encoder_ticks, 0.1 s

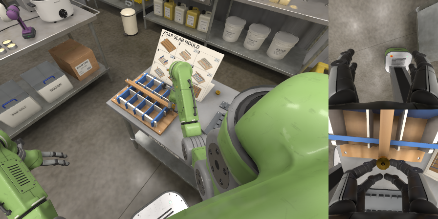R joints 23 1 31 86 105 165 146, 459 -358 91, 0 0 -100, 43 -90 0, 24, tips 18 -20 147, 18 20 146, -18 8 142, -18 -9 142. L joints 10 -17 71 60 118 151 -163, 477 268 128, 0 0 -100, 0 -100 0, 126, tips 18 74 147, 18 -74 147, -18 -74 147, -18 74 147. Torso joints 743. Base. Head -33 55. Camera 93 -40 770, 48 -31 -82, -55 -84 0
2309,2061,2406,3023,3238,3927,3711,24,18,-20,147,18,20,146,-18,8,142,-18,-9,142,2163,1855,2855,2729,3386,3762,199,126,18,74,147,18,-74,147,-18,-74,147,-18,74,147,743,0,0,2048,1671,2676

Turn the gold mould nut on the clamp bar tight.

2305,2055,2416,3019,3238,3927,3828,9,18,-17,146,18,16,145,-18,6,142,-18,-7,142,2163,1856,2854,2729,3386,3762,199,126,18,74,147,18,-74,147,-18,-74,147,-18,74,147,743,0,0,2048,1671,2676
